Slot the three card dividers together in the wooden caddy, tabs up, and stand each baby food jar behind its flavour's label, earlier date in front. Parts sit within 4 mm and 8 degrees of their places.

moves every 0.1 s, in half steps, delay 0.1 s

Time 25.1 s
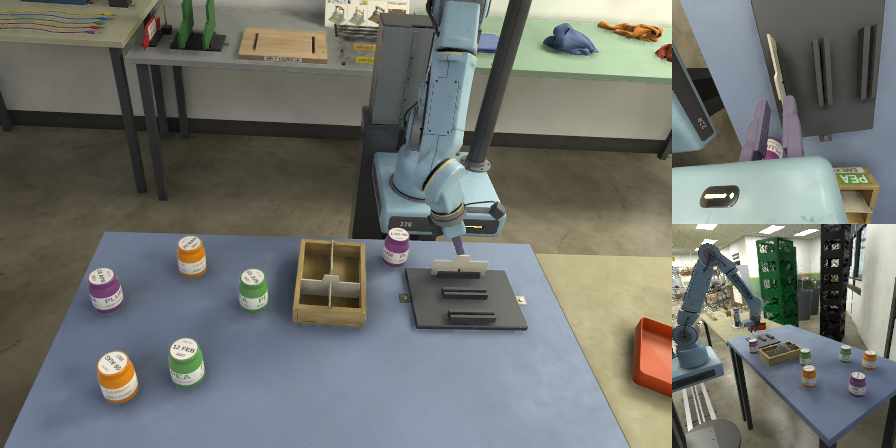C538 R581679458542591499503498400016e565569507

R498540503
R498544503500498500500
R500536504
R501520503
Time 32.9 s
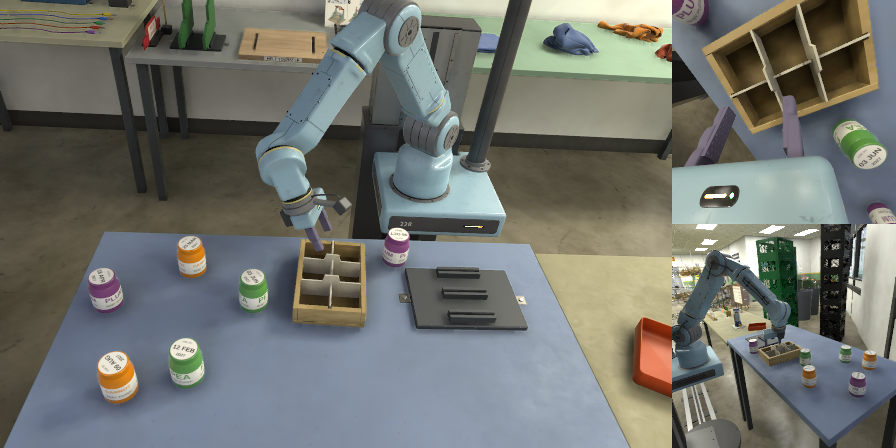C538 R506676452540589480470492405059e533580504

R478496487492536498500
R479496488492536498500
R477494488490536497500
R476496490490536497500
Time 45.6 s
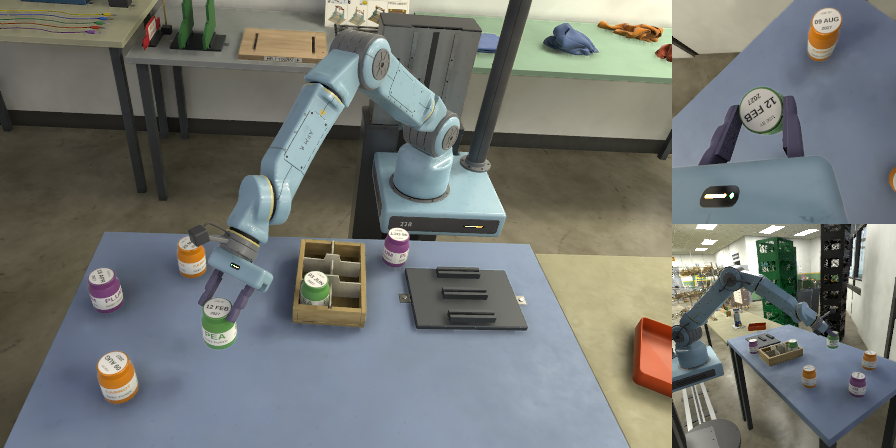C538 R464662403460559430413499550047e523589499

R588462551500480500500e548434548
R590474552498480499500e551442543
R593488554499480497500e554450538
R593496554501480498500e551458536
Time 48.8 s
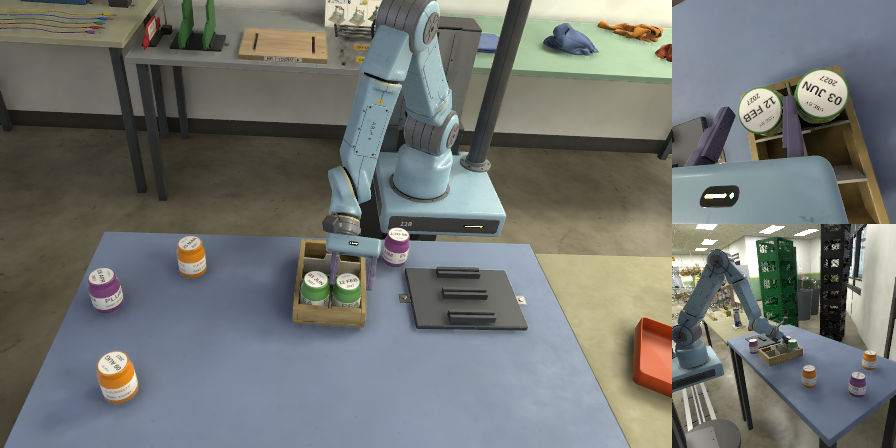C538 R515681431489559420401499513060e541578500

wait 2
R500476500
R493456496e506476536
R464454483497508501500e497486528
R432466466497516501500
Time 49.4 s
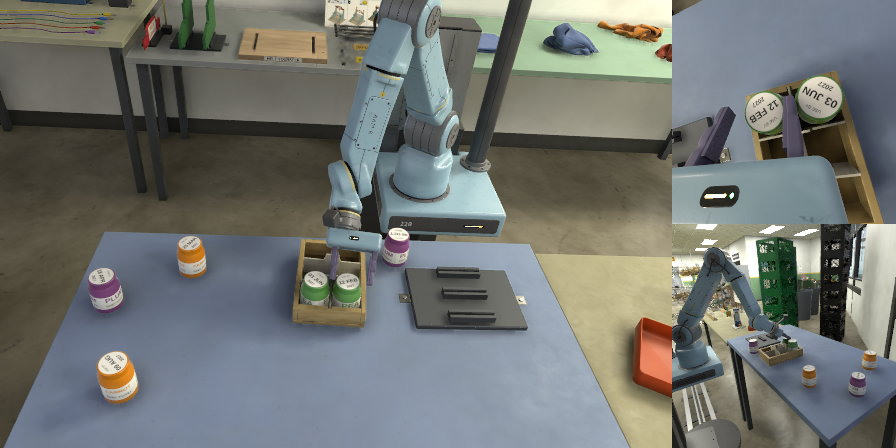C538 R513675431489559420401499514060e542575505

R415478455496520502500
R407486453495522504500
R403494451496522502500
R403494451496522502500
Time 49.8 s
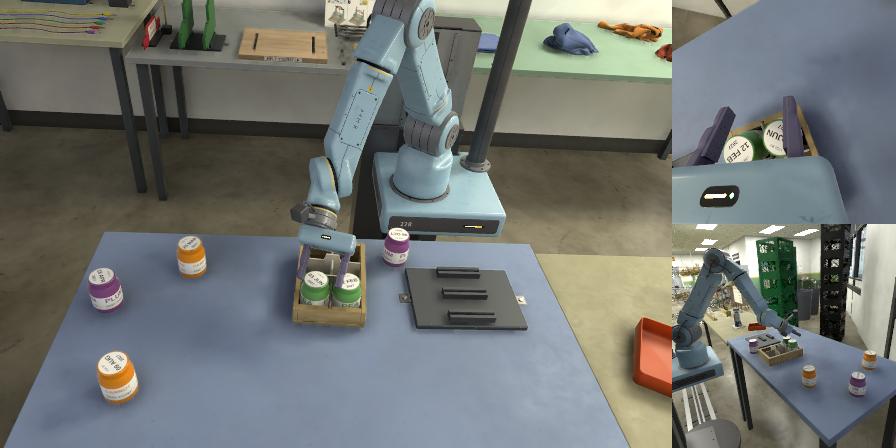C538 R494670422476556421404498528060e537580501

R404494454493522503500
R405496452493522503500e470540465
R405500452496522502500e470544465
R404500454496522502500e472550462
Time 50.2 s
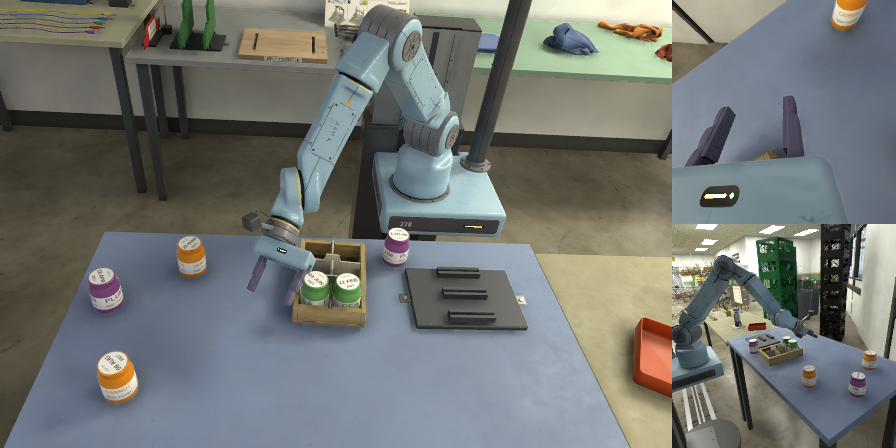C538 R473669411462553424410499544060e530589493

R407500453495522504500e474554461
R405500452495522504500e477560458
R407500453496522502500e478566456
R407502453495522504500e475574457
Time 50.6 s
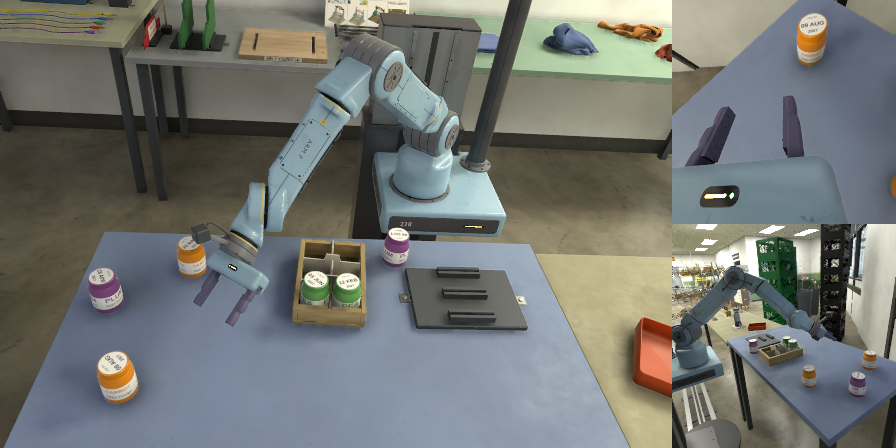C538 R452668402449550430419499558060e524602485

R410506455495520504500e468582460
R415512455496520502500
R423514461496518502500
R434518467496514502500
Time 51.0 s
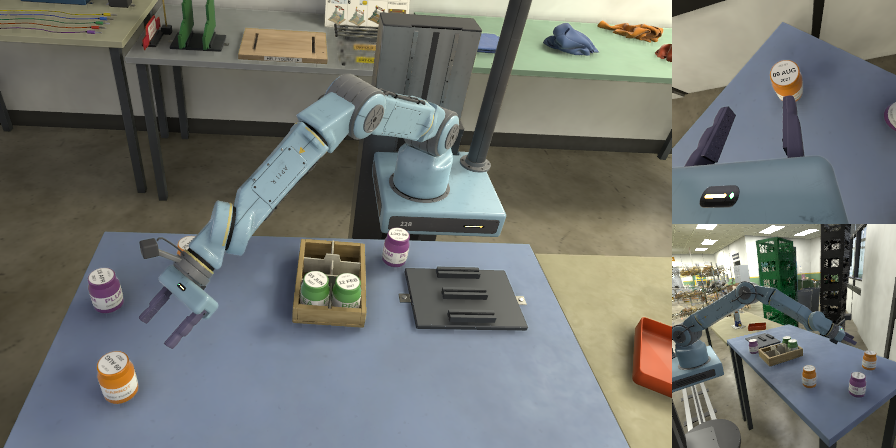C538 R432670392438547438429500570060e515621479

R447518472496512502500
R460514478498510503500
R471510487499506502500
R484506495
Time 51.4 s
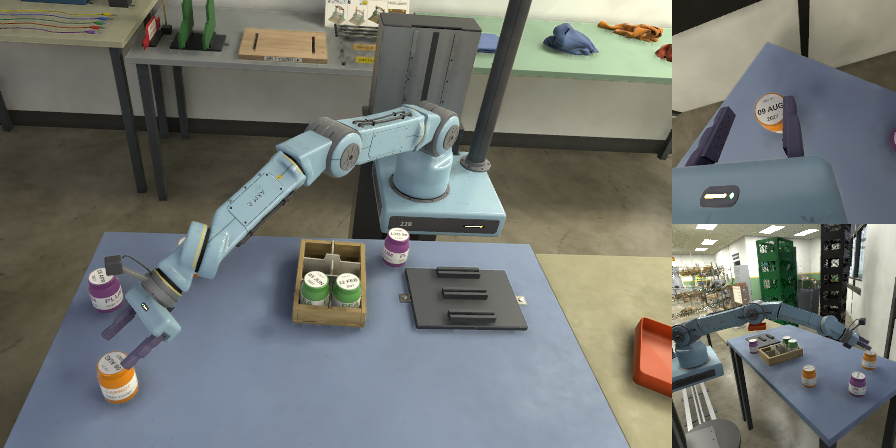C538 R421673387432545442435500576060e508640477

hold
hold
hold
R501518498
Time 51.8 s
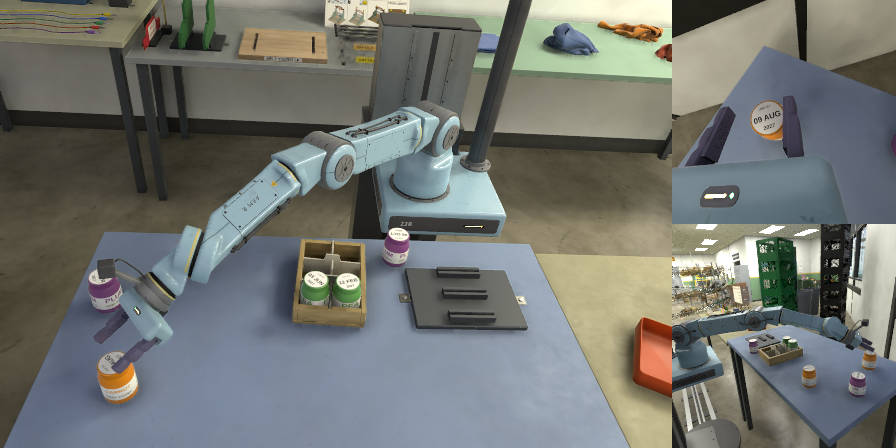C538 R420673387432545442436500577060e508641477

R504536498497500501500
R504544498
R502532497
R501518498
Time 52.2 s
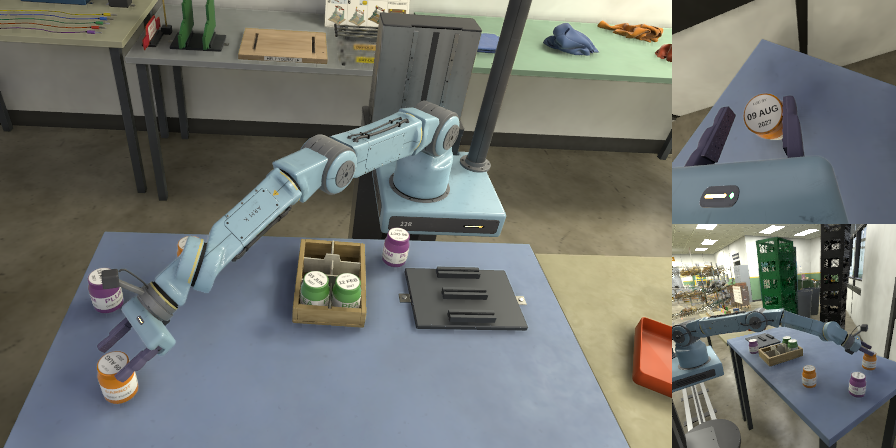C538 R420680387432544442436501577060e508645476

hold
hold
hold
R501500498500500500483
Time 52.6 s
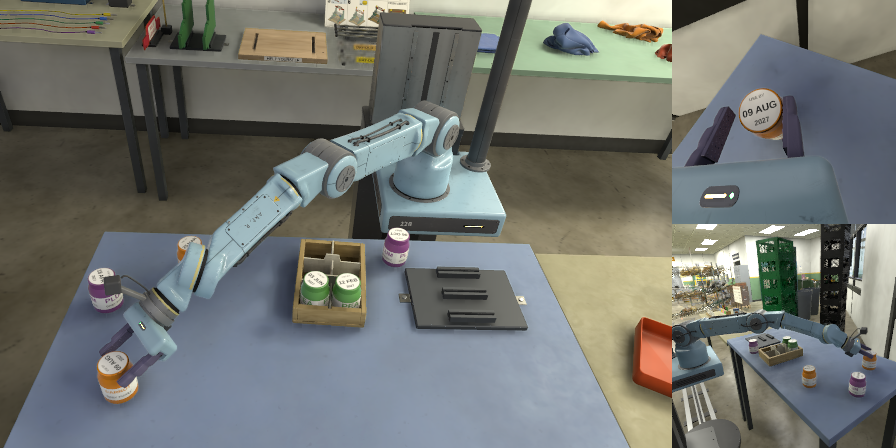C538 R420682386432544442436501577060e509645476

hold
hold
hold
hold
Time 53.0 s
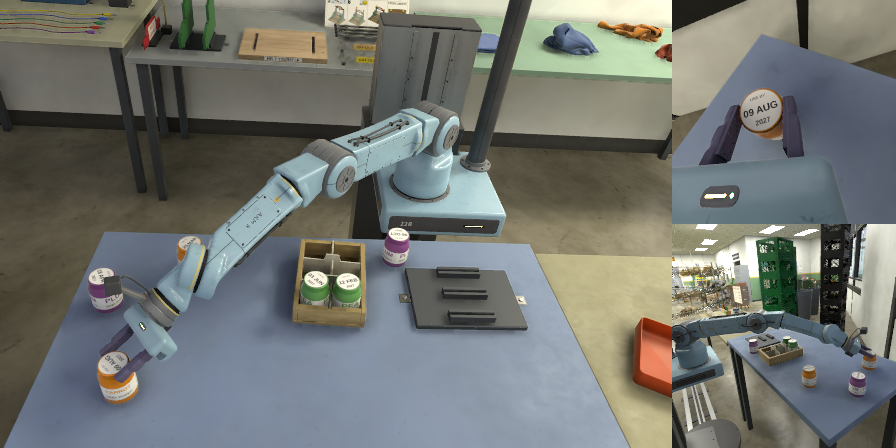C538 R420682386432544442436501577047e509645476

hold
R503478502
R507456504500500500490
R519446514500498500500
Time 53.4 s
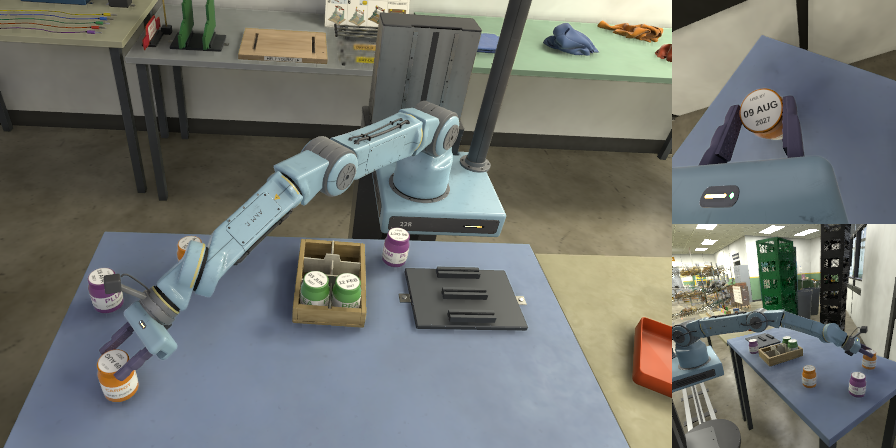C538 R421677387432544442436501577047e509640476

R529458525
R535460531500498500500
R542456535500496500500
R553448544500494500500
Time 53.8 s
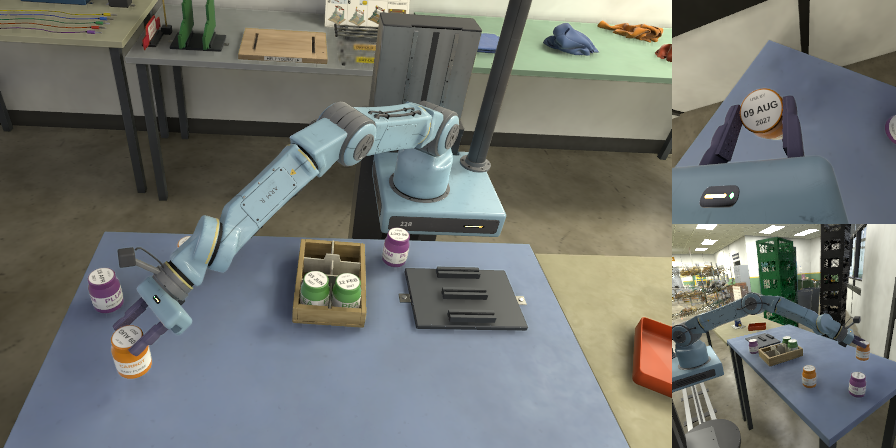C538 R429668393433544440434501575047e519620476

R562444552500494500500
R568446558500494500500
R570456561500494500500
R577466565500492500500
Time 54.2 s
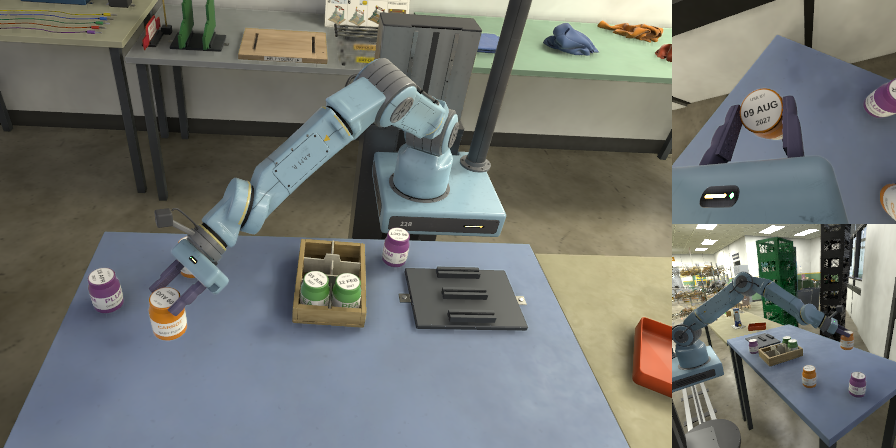C538 R444657405436544437430501571047e536599479

R580478565500492500500
R581490568500492500500
R582498566500492500500
R583500567500492500500
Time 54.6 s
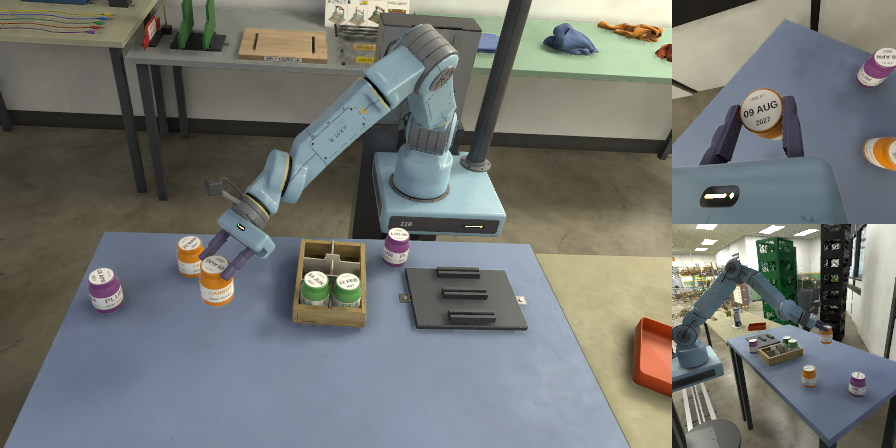C538 R462655420440544433426501567047e552586484

R583500567500492500500
R581500568500490500500
R582502566502490501500
R582506566503492499500
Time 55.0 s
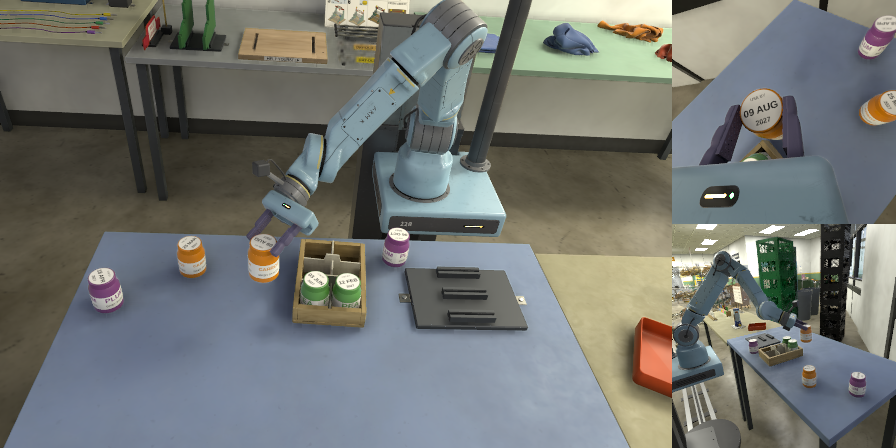C538 R480655435445544429421501562047e563577493

R581510563500492500500
R572512558500492500500
R562512549500492500500
R545510537
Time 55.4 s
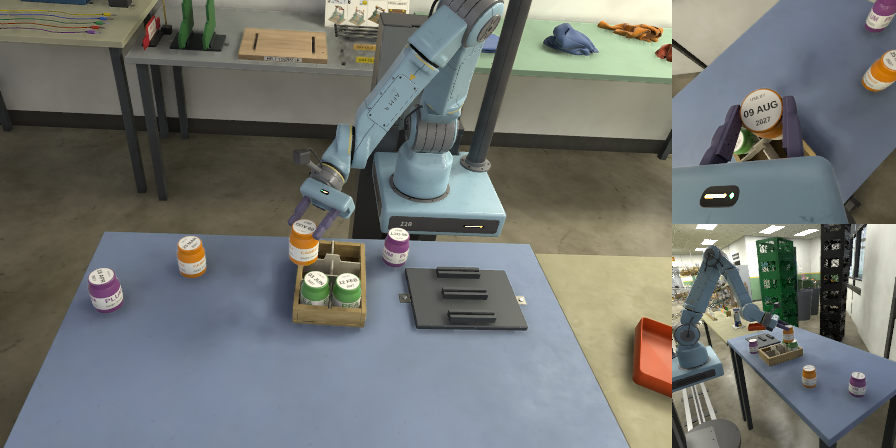C538 R496657448449544426418501557047e569571502

R528508519502496501500
R513504506
R503500502
hold
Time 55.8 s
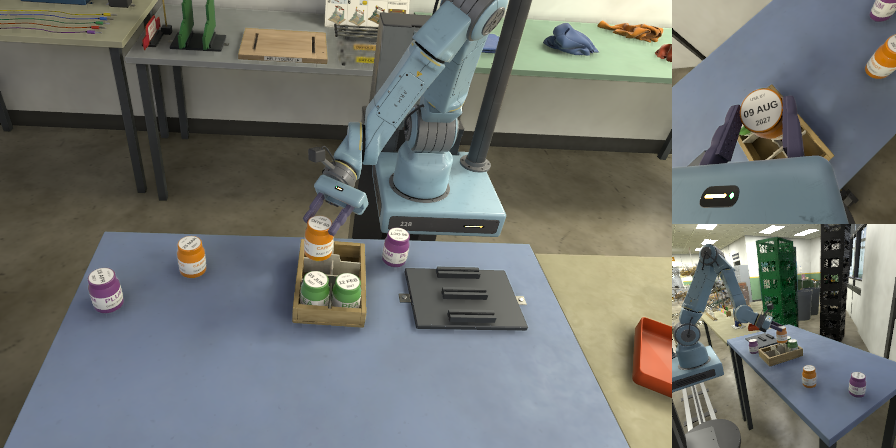C538 R500659450450545426417500556047e571570503

hold
R501518498498500499500
R500536500
R498548499497500501500
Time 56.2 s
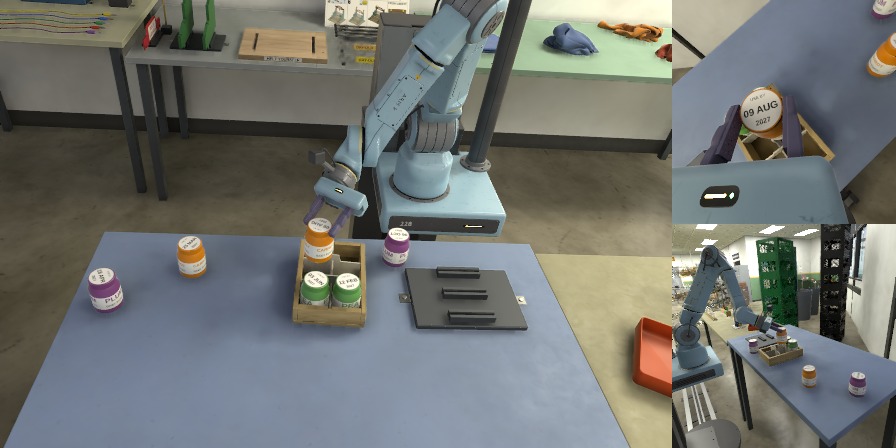C538 R500663450450544426417501556047e570572499

R500552500
R500552500
R500544500
R500542500
